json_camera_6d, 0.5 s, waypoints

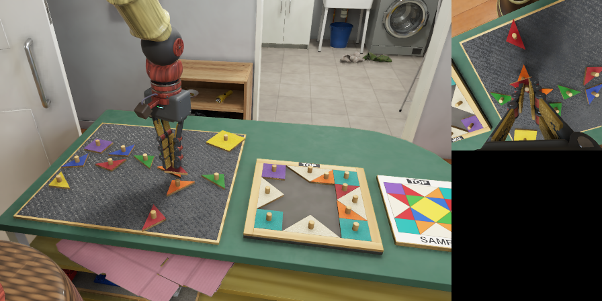R -127 21 870, 0 84 55, -89 -25 39, 10. Camera 1430, -1 -84 -55
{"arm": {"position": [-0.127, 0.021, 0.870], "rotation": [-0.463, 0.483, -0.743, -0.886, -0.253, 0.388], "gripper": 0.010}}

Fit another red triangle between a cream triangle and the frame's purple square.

{"arm": {"position": [0.062, 0.014, 0.880], "rotation": [-0.463, 0.488, -0.740, -0.886, -0.246, 0.392], "gripper": 0.007}}
